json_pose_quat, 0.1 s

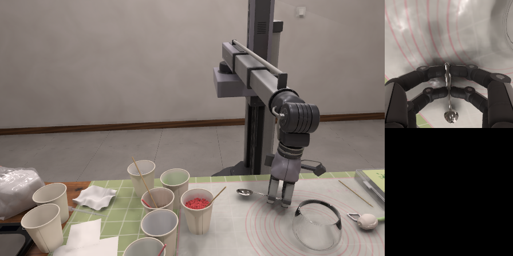R 47 989 7, 12 -2 -99, 31 95 1, 4, tips 18 -11 131, 18 9 131, -18 9 130, -18 -9 131. Camera 248 1573 501, 3 -91 -41, -100 -1 -5
{"arm": {"position": [0.047, 0.989, 0.007], "rotation": [0.061, 0.155, 0.986, -0.003], "gripper": 0.004, "thumb": [0.018, -0.011, 0.131], "index": [0.018, 0.009, 0.131], "middle": [-0.018, 0.009, 0.130], "ring": [-0.018, -0.009, 0.131]}}

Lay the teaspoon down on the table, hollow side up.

{"arm": {"position": [0.047, 0.989, 0.004], "rotation": [0.062, 0.155, 0.986, -0.003], "gripper": 0.000, "thumb": [0.018, -0.009, 0.129], "index": [0.018, 0.003, 0.127], "middle": [-0.018, 0.005, 0.128], "ring": [-0.018, -0.002, 0.126]}}
